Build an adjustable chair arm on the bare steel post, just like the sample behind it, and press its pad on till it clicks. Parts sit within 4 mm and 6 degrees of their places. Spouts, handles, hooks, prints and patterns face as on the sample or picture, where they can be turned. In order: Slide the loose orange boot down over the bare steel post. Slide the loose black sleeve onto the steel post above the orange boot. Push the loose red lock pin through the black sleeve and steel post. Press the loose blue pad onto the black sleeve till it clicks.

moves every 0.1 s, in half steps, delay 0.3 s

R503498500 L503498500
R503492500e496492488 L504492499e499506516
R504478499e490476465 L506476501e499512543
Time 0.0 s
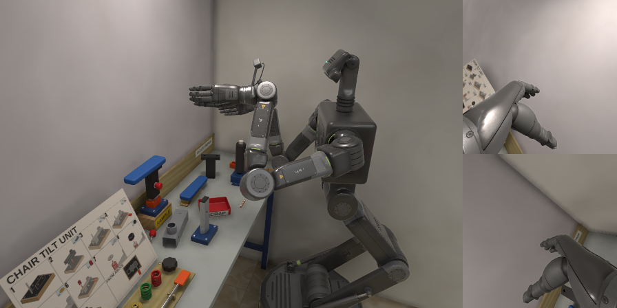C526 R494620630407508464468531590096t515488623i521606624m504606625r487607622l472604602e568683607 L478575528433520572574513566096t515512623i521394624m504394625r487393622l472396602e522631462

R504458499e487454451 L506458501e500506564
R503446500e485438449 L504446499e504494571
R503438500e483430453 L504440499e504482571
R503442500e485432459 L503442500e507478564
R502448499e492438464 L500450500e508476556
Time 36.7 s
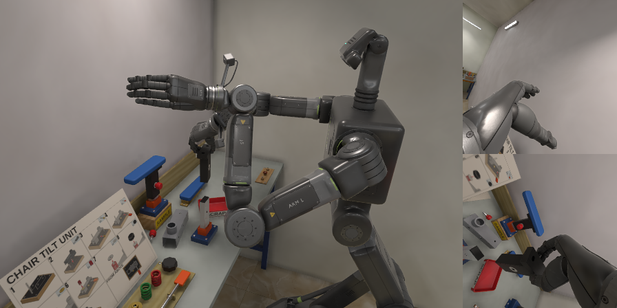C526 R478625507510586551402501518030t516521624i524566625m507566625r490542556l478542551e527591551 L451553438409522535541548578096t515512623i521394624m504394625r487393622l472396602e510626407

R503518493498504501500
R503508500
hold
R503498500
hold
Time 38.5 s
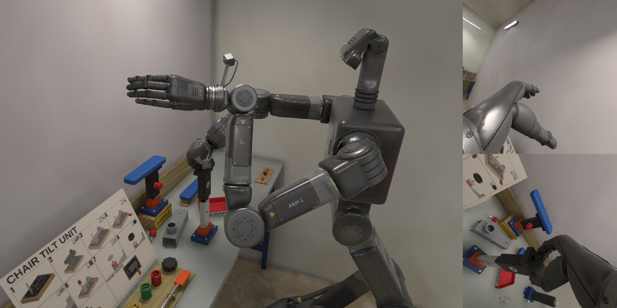C526 R478634495518586548406500535030t516521624i524566625m507566625r490542556l478542551e526588536 L451553438409522535542548578096t515512623i521394624m504394625r487393622l472396602e510626407

R502512503
R504512502
R503512500
R503512500
R503512500
R504514502
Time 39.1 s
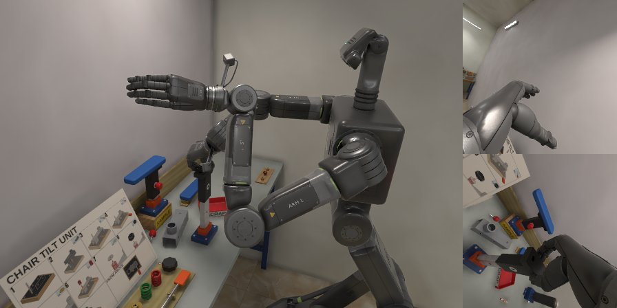C526 R478636496518586549406501534030t516521624i524566625m507566625r490543556l478542551e526589536 L451553438409522535542548578096t515512623i521394624m504394625r487393622l472396602e510626407

R504518502
R502524503
R501536502
R501548502
R503560500
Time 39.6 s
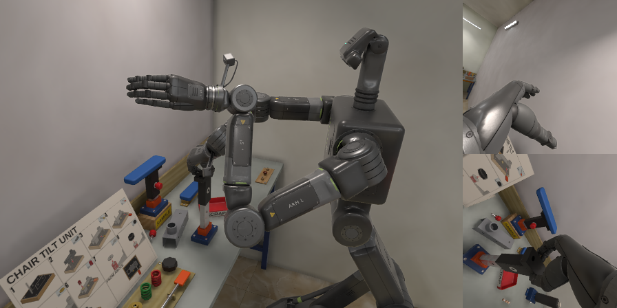C526 R478640495518586548406501534030t516521624i524566625m507566625r490543556l478542551e526592536 L451553438409522535542548578096t515512623i521394624m504394625r487393622l472396602e510626407

R504568502
R504566502
R503558500e506546491
R503544500e506536495
R504530502e505526496
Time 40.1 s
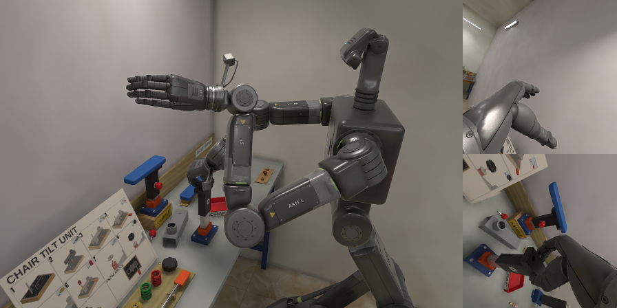C526 R478654495518585549406501534030t516521625i524566625m507566625r490543556l478542551e526599535 L451553438409522535542548578096t515512623i521394624m504394625r487393622l472396602e510626407

R502514503
hold
hold
hold
hold
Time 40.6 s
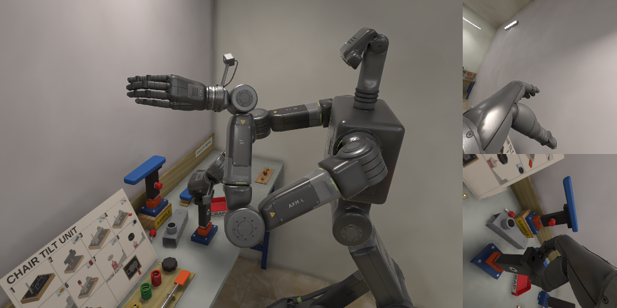C526 R478664495518586549406501534030t516521624i524566625m507566625r490543556l478542551e527607534 L451553438409522535542548578096t515512623i521394624m504394625r487393622l472396602e511626407

Lr500502500
Li501500500m501500500r500520501l501508504
Li502500500m502500500r501551487l503537506
Li502500500r502561457l507561486
Lr502540448l506552460
Lr502514464l504525456
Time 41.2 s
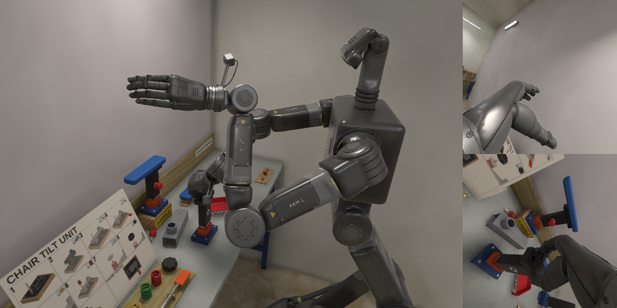C526 R478664495518586549406501534030t516521624i524566625m507566625r490543556l478542551e527607534 L451553438409522535542548578096t515512623i521394624m504394625r487400622l472398603e511626407

Lr501501488l500503472
Lr500500498l500500492
Rt502521495i498491498m499488496 Lt500498501i500506501m500503500r500499496l500499496
R504500502t501507499i499497499m500496499 Lt500492501i500511501m500508500
R503498500t500499500i500501500m500501500 Lt500489501i501514500m500512500
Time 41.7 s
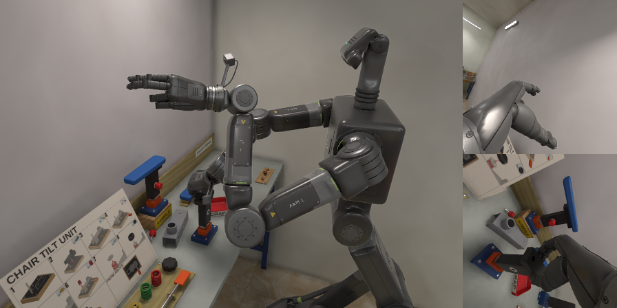C526 R478664495518586549406501534030t516521624i524566625m507566625r490543556l478542551e527607534 L451553438409522535542548578096t515512623i523394624m506394625r490460570l478461562e511626407

Rt500499500m500501500 Lt500488501i501512500m500512500
R504494502t500499500i501502500m500502500 L505500504t500488500i500510500m500512500
R503472508497502502500t500498500i500502500m500502500 L513518515498506497500t500489500m500511500
R504446519494504505500t500495500i500507500m500507500r500499501l500499501 L524540530496510491500t500495500m501505500
R509436550487506509500t500492500i500512500m500512500r500499502l500500503e499464574 L532562544494516485500m501500500
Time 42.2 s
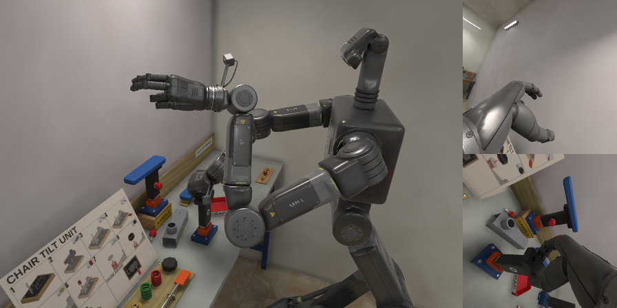C526 R478664495518586548406501534035t516518625i524568625m507567625r490543556l478542551e527607534 L451553439409522535542548578075t515499625i524412625m506408625r490460566l478461560e511626407

R518442583482508513500t500491500i500514500m499514500r500498506l500499504e507454613 L534576554493518480500t500494500i500504500m500502500r500500499l501500499
R525454610477510516500t500495500r500499504l501498506e520462634 L533586560492520479500t500499500i500501500m500502500r500501500l501500500
R530466617477512516500r500497504e536478639 L533588560489520478500t500496500i500502500m500503500r500500499
R531476618477512516500r500498503l500500502e550494634 L529590558489522478500t500501500i500498500m500501500r500500501
R530482617477512516500t499501500r500499503l500500502e563500632 L525592556489522478500
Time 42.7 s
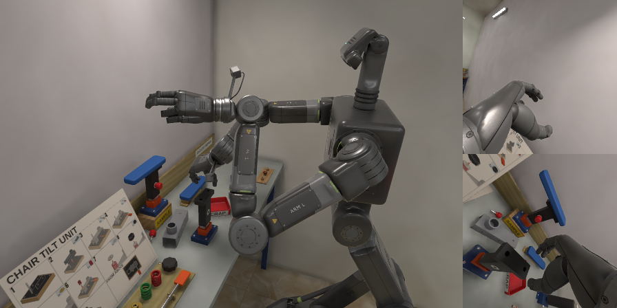C526 R480652506513591539408497538058t516509625i524582625m507582626r490541560l478541554e527600547 L457567447416533544555545570058t515489625i523418625m506416625r490460566l479461559e513632407

R530486617477510516500e576504626 L521594554488522479500i500499500
R530492617480510517500e588502622 L517594554488520479500
R530494617482510516500r500501501 L511594553486520481500
R528494611482510516500r500501501l501499501 L506596553486522481500e531530492
R524494591483508514500r500501501 L499600550484522482500e532526487
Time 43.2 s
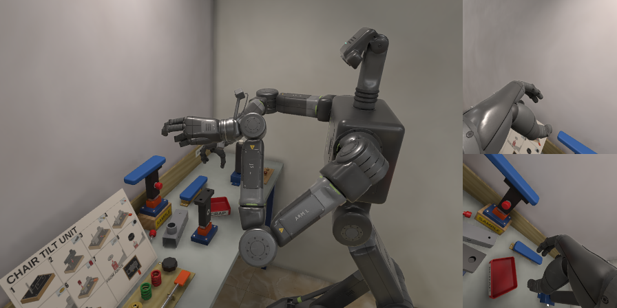C526 R486648532503598521412493547060t515509625i524584625m506584626r490539564l478540559e541598581 L463589461431550553572540556058t515489625i524417625m506417625r490460567l479461560e521643408

R520496569488506511500e575514552 L494600546486520483500e528522487
R512498538495504506500 L487602544486520483500e523518491
L478602541486522483500
R499498498 L471600538484522484500
L466600535481520484500
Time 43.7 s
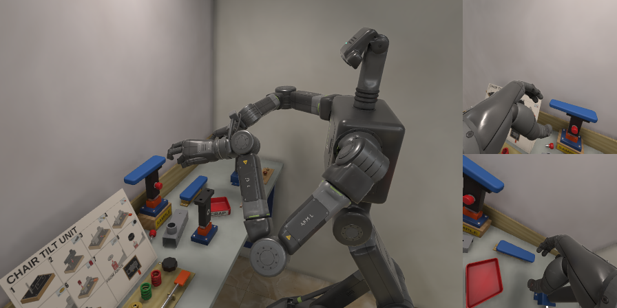C526 R491647556492599507417489554060t515509625i524584625m506584626r490540566l479539560e563599603 L465614474450566556587533537058t515490625i524417625m506417625r490460567l479461560e528650406

L461598535482520486500
L456594534482520486500
L451594531481520487500
L443590526482520488500
L436590524480520490500e466474525
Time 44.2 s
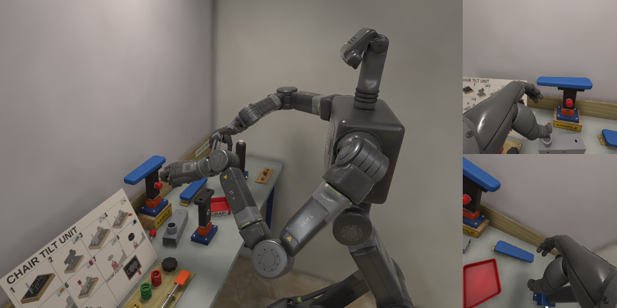C526 R492647558491599506417489555060t515509625i524584625m506584626r490540566l479539560e565600604 L457643485473581552596523514058t515490625i524417625m506417625r490460567l479461560e531652406

L432588522480520490500
L432588519481520491500
L437588518483518493500
L444586515484516494500
L455576513486512495500
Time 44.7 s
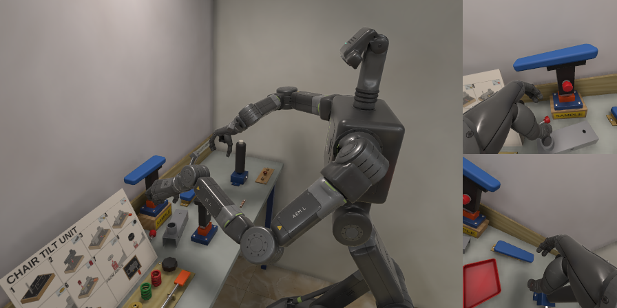C526 R492647558491599506417489555060t515509625i524584625m506584626r490540566l479539560e565600604 L442667491490591541599513494058t515490625i524417625m506417625r490460567l479461560e524647412

L470560507492508499500
L485544503496504501500
L496524501498502501500
hold
hold
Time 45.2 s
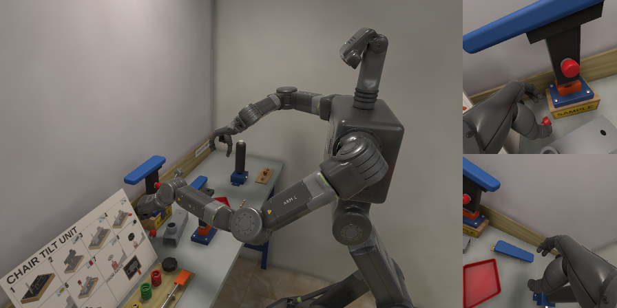C526 R492647558491599506417489555060t515509625i524584625m506584626r490540566l479539560e565600604 L431687494499595531598507482058t515490625i524417625m506417625r490460567l479461560e517642425

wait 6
R501498494 L502496499
hold
hold
hold
L502514499t500497500i500503500m500503500
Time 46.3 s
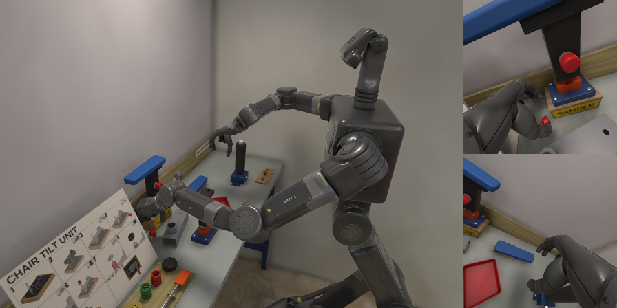C526 R492647558491599506417489555060t515509625i524584625m506584626r490540566l479539560e565600604 L430689494499595530598507481058t515490625i523417625m506417625r490460567l479461560e517642426

L500532497500498500500t500492500i500508500m500505500
L502548496t500490500i500505500m500505500
L501548494498496501500t500496500i500505500m500505500
L500546497t500496500i500504500m500505500
L500538497i500502500m500502500r500500499
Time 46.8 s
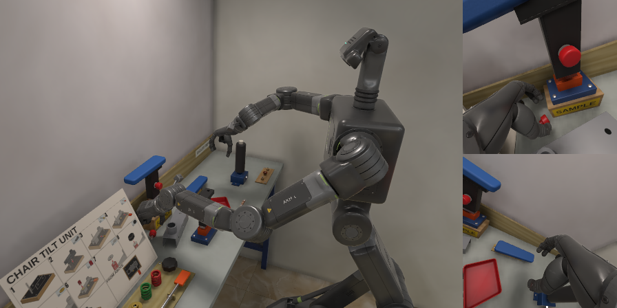C526 R492647557491599506417489555060t515509625i524584625m506584626r490540566l479539560e565600604 L430692494499595530598507481052t515487625i524420625m506420625r490460567l479461560e518642428

L502528499t501486497i500507499m500506498r500500497l500500498
L502520499t500498500i500502500m500502500r500500499l499500500
L502510499t499503500r500500501l500500501
Lt499506501i500498500l500500501
hold
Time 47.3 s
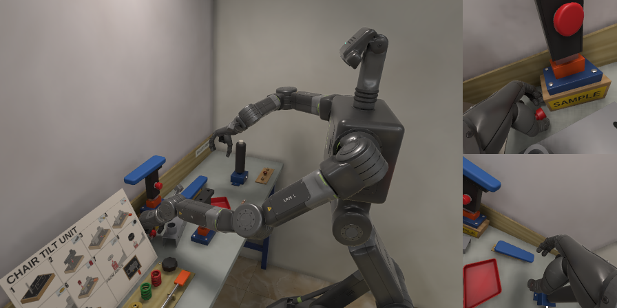C526 R492647558491599506417489555060t515509625i524584625m506584626r490540566l479539560e565600604 L430703494498595530598507483035t516477624i523427625m506427625r490460565l479461559e519643432

Li500499500
hold
Lt500495500i500504500m500505500
hold
Lt500495500i500504500m500505500
Lt500496500i500504500m500505500
Lt500496500i500504500m500505500
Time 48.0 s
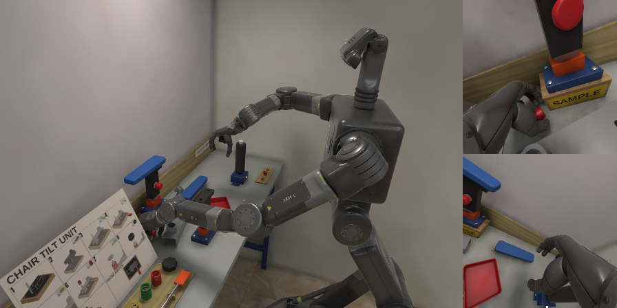C526 R492647557491599506417489555060t515509625i524584625m506584626r490540566l479539560e565600604 L430705494498595530598508483032t515476624i524429625m506430625r490460566l479461560e519643433

Lt500496500i500504500m500505500
Lt500501500i500504500m500500499
Li500504500m500500499
Li500504500
Li500504500
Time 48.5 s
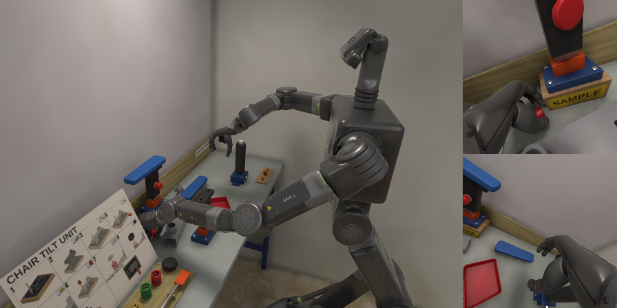C526 R492647558491599506417489555060t515509625i524584625m506584626r490540566l479539560e565600604 L430705494498595530598508483022t515472625i524436625m506435626r490460566l479461560e519643433

Li500505500
Li500505500
Li500505500
Li500505500
Li500505500
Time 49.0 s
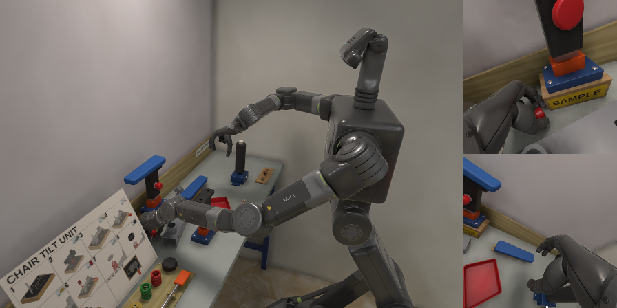C526 R492647558491599506417489555060t515509625i524584625m506584626r490540566l479539560e565600604 L430705494498595530598508483020t515474625i524442625m506435625r490460566l479461560e519643433

Lt500492498i499502499m500503499r500500499l500500499
Lt501486497i499503498m500506498r500500497l500500497
Lt501482495i498504497m499508497l501500497
Lm499509497r500500497
Li499504498m500511496r500500497l501499498
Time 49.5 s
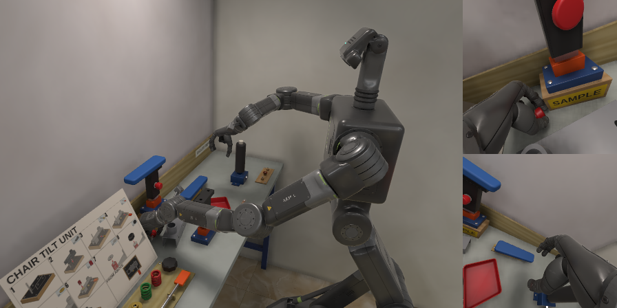C526 R492647557491599506417489555060t515509625i524584625m506584626r490540566l479539560e565600604 L430705494498595530598508483015t515471624i523449625m506435625r490460566l478461559e519643433

Lm500512496r500500497l501500498
Lr500500497l500500498
Lt500486496r500500497l500500498
L503494498
L505476496500502500500i500503499m500512495r500499498l500499498
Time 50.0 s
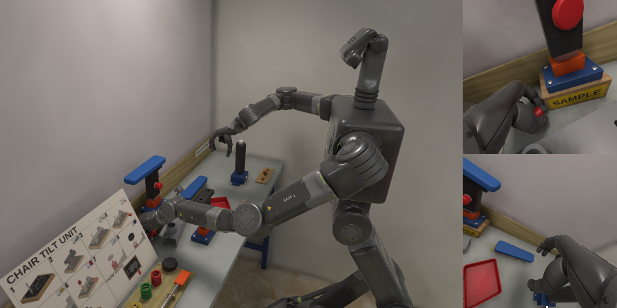C526 R492647557491599506417489555060t515509625i524584625m506584626r490540566l479539560e565600604 L430705494498595530598508483011t516469624i522451623m506434626r491460561l479460555e519643433

L508452494500504500500
L515424489500512500500
L524408485502518499500t499486496i499501500r499499499l500499499e492490437
L534400478502526499500e492484427
L543400474500532500500e493480426
